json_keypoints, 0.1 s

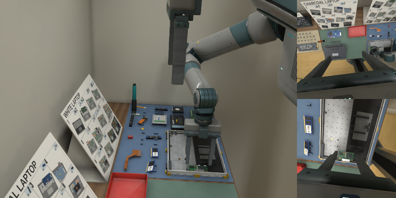R 343 -151 42, 0 0 -100, -100 4 0, 74. L 486 194 513, 0 0 -100, 0 -100 0, 128. Base. Camera 550 908 736, -1 -92 -39, -100 -1 3
{"right": {"points": [342.7, -150.3, 161.8, 389.7, -152.5, 41.9, 296.1, -148.5, 41.7]}, "left": {"points": [486.4, 194.5, 632.6, 486.3, 120.4, 512.7, 486.0, 268.4, 512.5]}, "base": [0.0, 0.0, 0.000]}

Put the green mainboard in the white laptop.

{"right": {"points": [329.7, -220.2, 181.0, 376.3, -222.6, 61.0, 282.8, -218.4, 61.1]}, "left": {"points": [486.4, 194.6, 632.6, 486.3, 120.5, 512.6, 486.0, 268.5, 512.5]}, "base": [0.0, 0.2, 0.000]}
